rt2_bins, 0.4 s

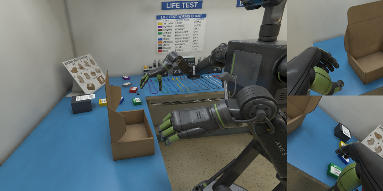R 436 -305 1028, 21 -1 -98, 98 -2 21, 96, tips 15 -12 123, 21 106 124, 4 106 125, -13 107 122, -27 103 103. L 467 233 1079, 22 -50 -83, -97 1 -26, 30, tips 15 -24 124, 21 -70 126, 4 -69 125, -13 -69 121, -27 -72 109. Base. Camera 597 630 1365, -11 -92 -38, -99 14 -4

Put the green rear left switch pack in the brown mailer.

0 133 125 125 129 129 128 1 128 128 128 128 128 128 128 128 128 128 128 128 128 128 128 133 125 127 129 129 128 174 128 128 128 128 128 128 128 128 128 128 128 128 128 128 128 187 102 154
